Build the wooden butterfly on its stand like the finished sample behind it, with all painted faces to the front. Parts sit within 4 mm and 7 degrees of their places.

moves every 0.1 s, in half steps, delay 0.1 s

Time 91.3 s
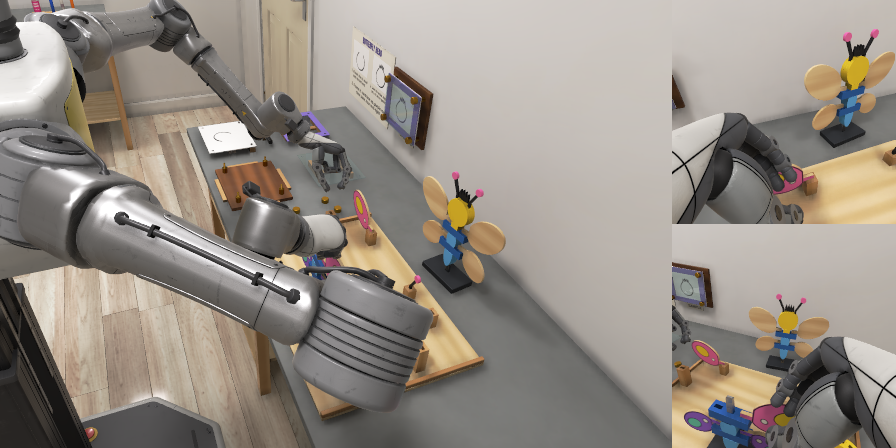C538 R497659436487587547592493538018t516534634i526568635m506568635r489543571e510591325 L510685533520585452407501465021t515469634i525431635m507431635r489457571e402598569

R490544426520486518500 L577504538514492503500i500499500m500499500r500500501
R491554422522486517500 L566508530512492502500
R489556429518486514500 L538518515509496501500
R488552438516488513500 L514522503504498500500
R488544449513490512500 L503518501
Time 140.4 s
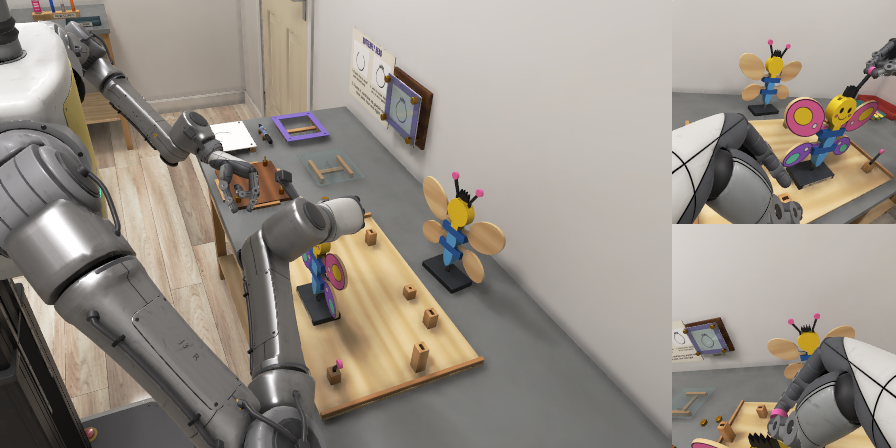C538 R504651454477564573594495533000t517542634i517560635m507549568r489546560e488641322 L454681500514564425402501482007t516466634i517432636m507453580r489457571e349616564

R499500496t501513496
Rt501513495
Rt501513495
Rt501513495
R499504498t501513496
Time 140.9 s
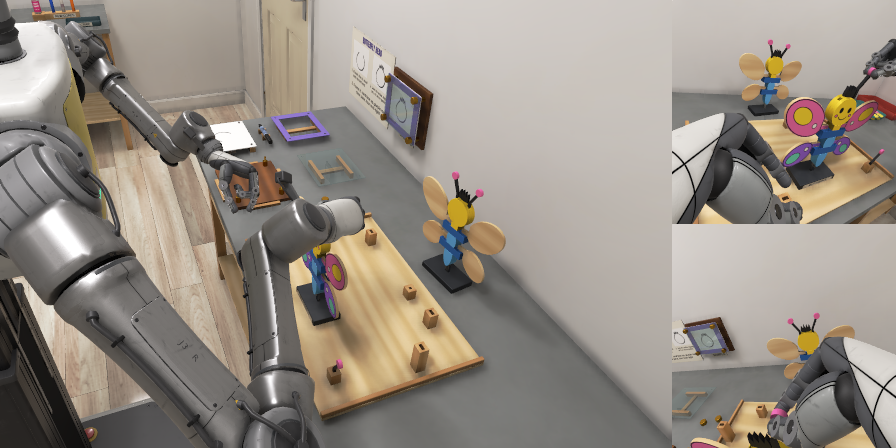C538 R504651454477564573594495533000t517542634i517560635m507549568r489546560e488641322 L454681500514564425402501482007t516466634i517432636m507453580r489457571e349616564

R499510498502498499500t501513496
R497516499t501513496
R497516497t501513496
R499510496t501513495
R499502498t501513495
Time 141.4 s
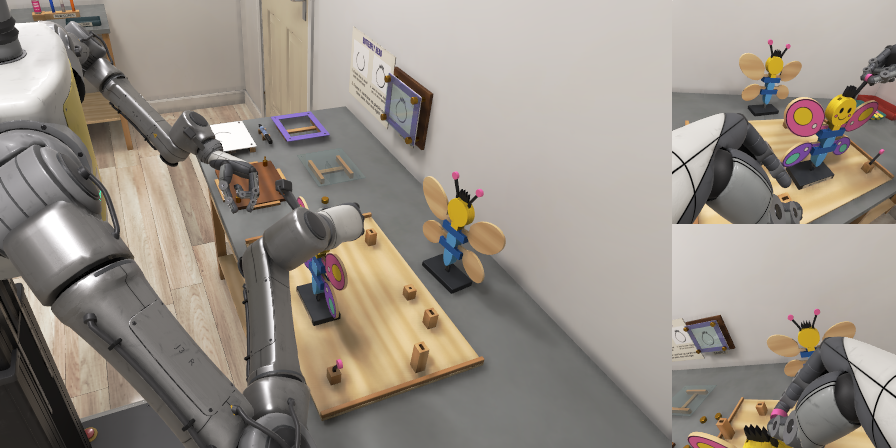C538 R504655454477564574594495534000t517542634i517560635m507549568r489546560e486643321 L454681500514564425402501482007t516466634i517432636m507453580r489457571e349616564

Rt501513495
Rt501513496
Rt501510497i502490496 Lt500502500i500498500
Rt500503499i500497499
Rt500500499i500501500
Rt500499500
Ri500501500
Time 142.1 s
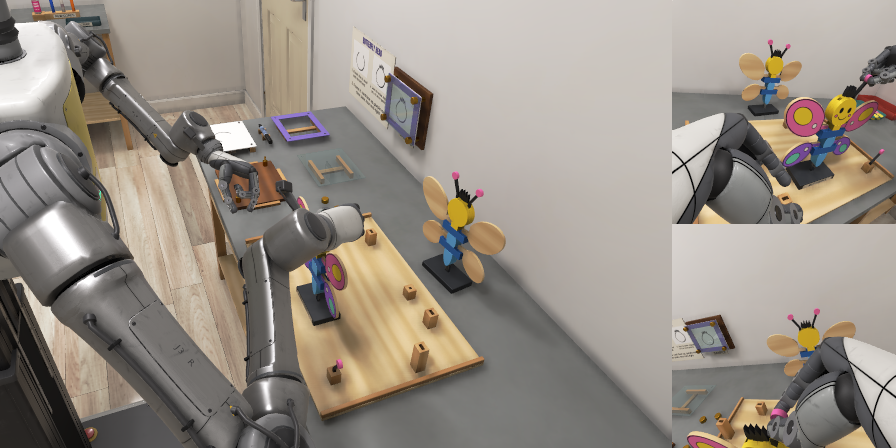C538 R504655454477563574594495534000t517540634i517561635m507549568r489546560e486643321 L454681500514564425402501482010t515468634i517430636m507453580r489457571e349616564

Rt500499500i500501500
Rt500498500i500503500
Rt499493500i499507500m500499503r500499503
Rt499494500i499506500m500498505r500499506
Rm500499508r500499506
Rm500500505r500499506
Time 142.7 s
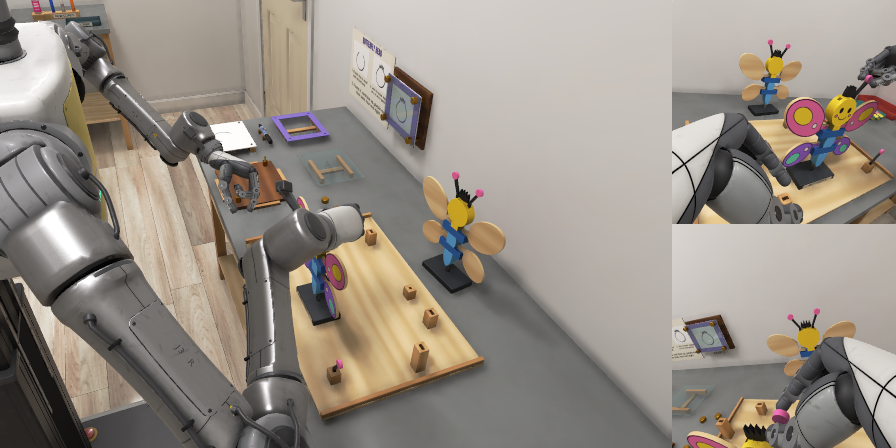C538 R504655454477563574594495534007t516534634i517567635m507547571r489545563e486643321 L454681500514564425402501482010t515468634i517430636m507453580r489457571e349616564

Rm500501504r500499505
Rm500500502r500499504 L500498496
Rm500500502 L507498480503500501500
Rm500500502 L517498461507498502500
Rm500500502 L528498440512496502500
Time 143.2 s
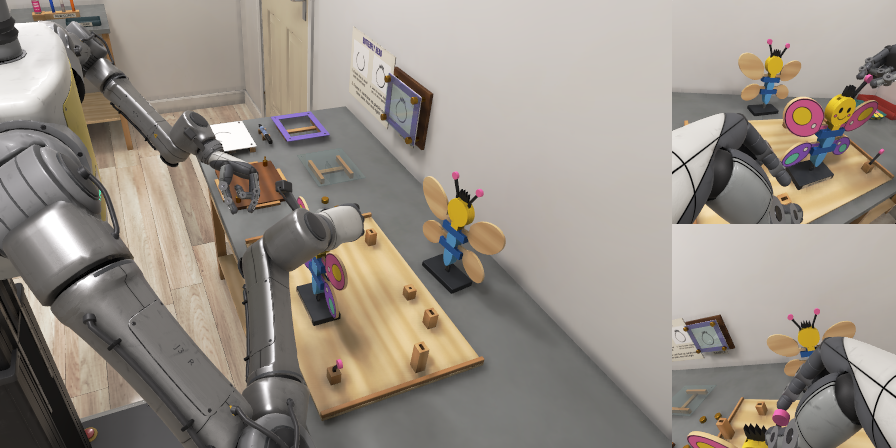C538 R504655454477564574594495534009t516533634i517568635m507547577r489544571e486643321 L454681498514565425402500483010t515468634i517430636m507453580r489457571e350616565

R500496496m500500502 L538496421514494503500e604498519
R502484488 L544494410517494504500e627506512
R504474477 L546494404519494503500e635522498
R503484454500498500500 L543496401519494505500
R499504432500494500500e480452428 L543496401519494505500
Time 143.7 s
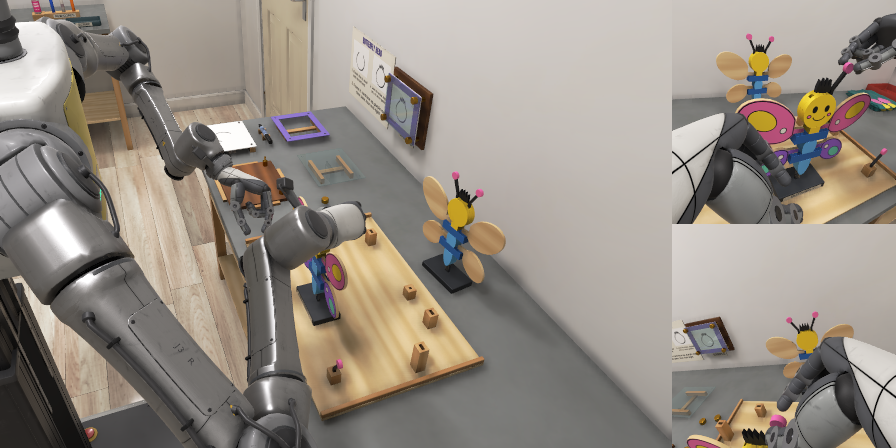C538 R505652452477564574594495534009t516533634i517568635m507547580r489544571e487640319 L465681477515574435403500477010t515468634i517430636m507453580r489457571e378619567

R496524418498492501500 L543496401519494503500
R493536410499490503500 L545496401520492503500e641554432
R493542410499490503500 L545496403520492503500e644546418
R495544410499490503500 L545496403519494503500e634540404
R495542412499490503500 L545496403519492503500e623534393
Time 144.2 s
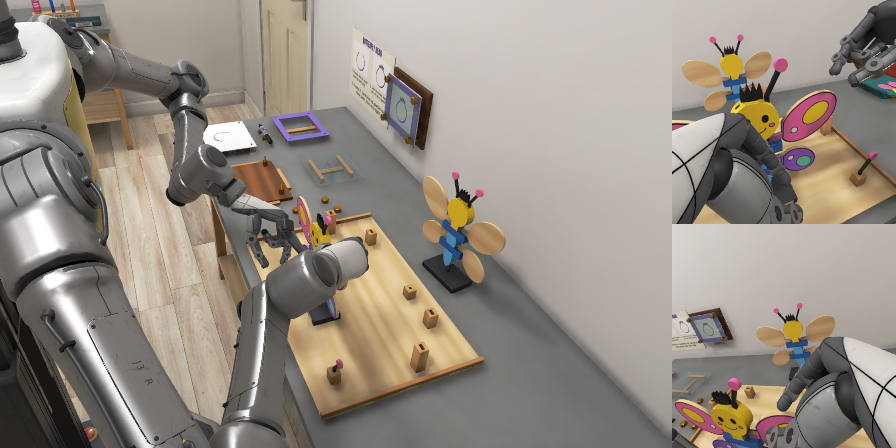C538 R504659430471564571591496541009t516533634i517568635m507547580r489544571e476626297 L478681451516585450404501471010t515468634i517430636m507453580r489457571e415633551

R493542412498490501500 L546494404519492503500e613524384
R491542411498490501500 L546496404519492503500e603514380
R492542413499492503500 L546496404519492503500e591508376
R492542413499492503500 L546496404519494503500e579500372
R492542415498490501500 L546500409519494503500e565494376
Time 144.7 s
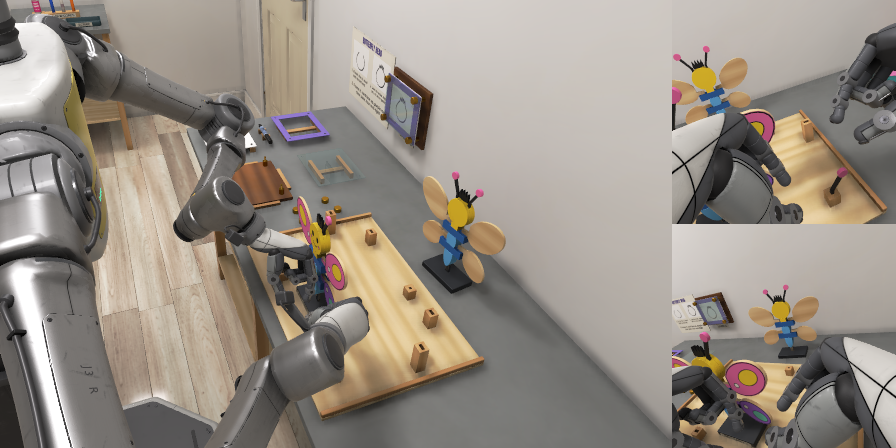C538 R502671405464564567587498549009t516533634i517568635m507547580r489544571e464611283 L491681424515593466406503465010t515468634i517430636m507453580r489457571e445639519

R493536423498490501500 L555516427519492503500e550492388
R494530436499492503500 L566534448519492503500e535492404
R495522455 L562548478516494502500e521494434
R495514470498496501500 L549556500512494502500e508500460
R494506485 L531548507
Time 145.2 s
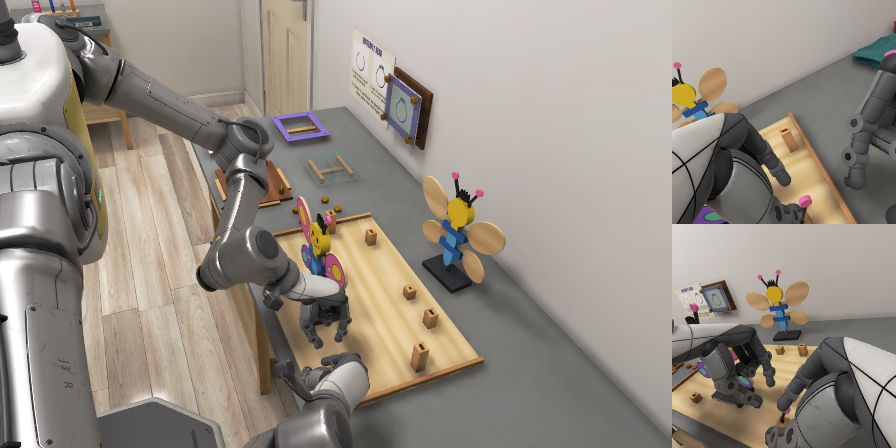C538 R501681385458564564584500555009t516533634i517568635m507547580r489544571e460602279 L507688407512598485408505460010t515468634i517430636m507453580r489457571e458637492

L513536506502500499500
L502520506
R498498501
hold
hold
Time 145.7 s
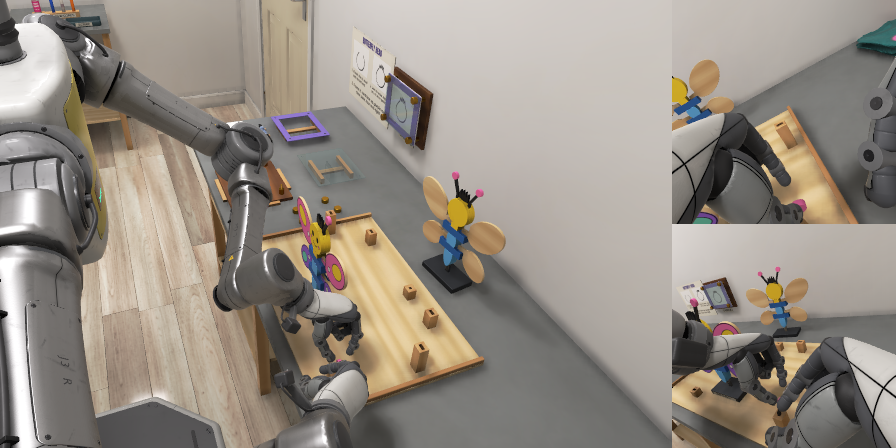C538 R501682383457565563583500556009t516533634i517568635m507547580r489544571e460601279 L512697408512599488409506459010t515468634i517430636m507453580r489457571e457639488

hold
hold
R497498503 L497498503
R495498504 L496498506
R495498504
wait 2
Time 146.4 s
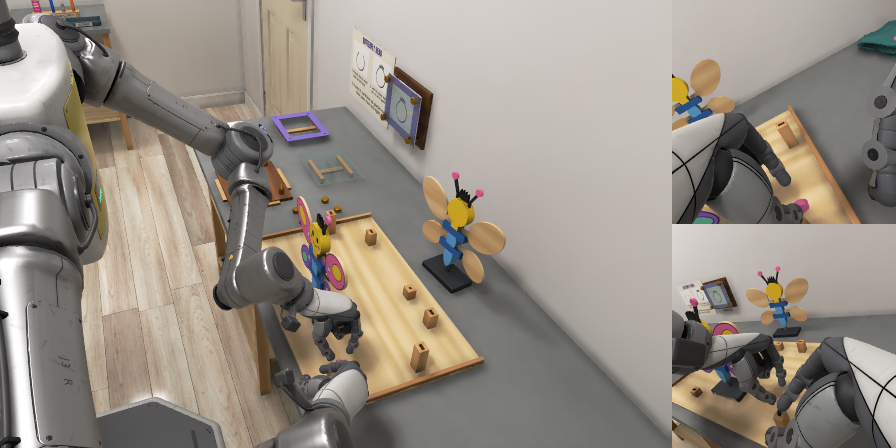C538 R501682383457565563583500556009t516533634i517568635m507547580r489544571e460601279 L511697408512599487409506459010t515468634i517430636m507453580r489457571e457639489

hold
L499512498
L499526498
L500530500
L500526500
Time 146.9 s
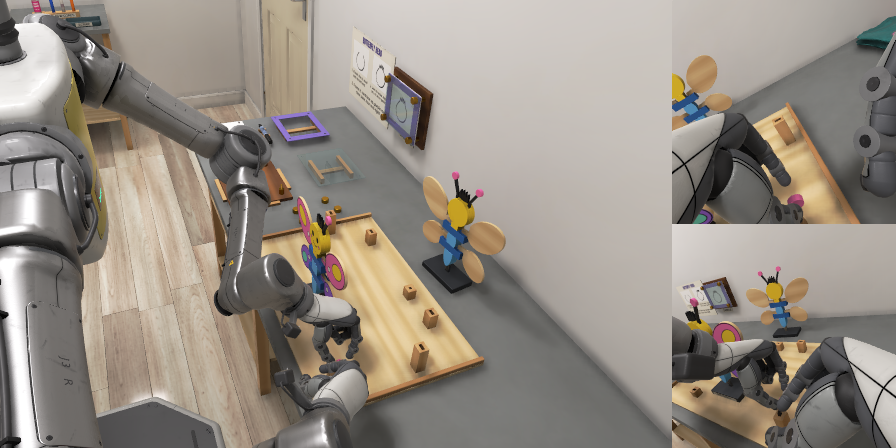C538 R501682383457565563583500556009t516533634i517568635m507547580r489544571e460601279 L512701408512599488409506459010t515468634i517430636m507453580r489457571e456640488

L500514500
hold
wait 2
Lt501497500i500504500
Lt501496500i500505500
Li500506500
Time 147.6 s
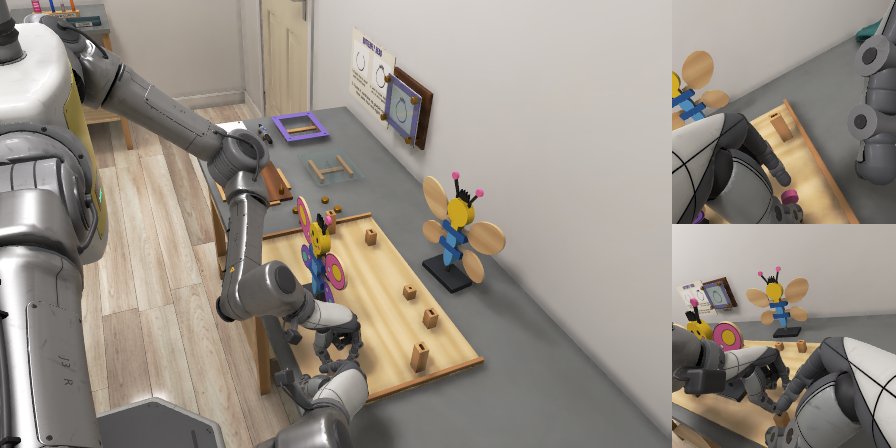C538 R501682383457565563583500556009t516533634i517568635m507547580r489544571e460601279 L512704408512599488409506459009t516468634i517431636m507453580r489457571e455642488

Lt500496500i500506500
Li501506500
Lt501497501i501506500
Lt501497500i501506499
Lt501495500
